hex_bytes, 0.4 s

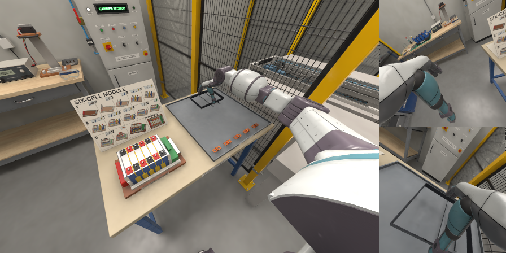R 129 549 843, 1 100 1, -54 0 84, 119, tips 22 -29 144, 30 143 146, 5 142 147. L -627 288 -7, 0 100 1, 74 0 -67, 119, tips 21 13 152, 30 -130 154, 6 -130 154. Base. Head -28 46. Camera 618, 0 72 70, 100 0 0

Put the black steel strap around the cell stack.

BBA66270D800800800000800800800800800800800800800800800800800800800000800800800800800800800800800800800800800800
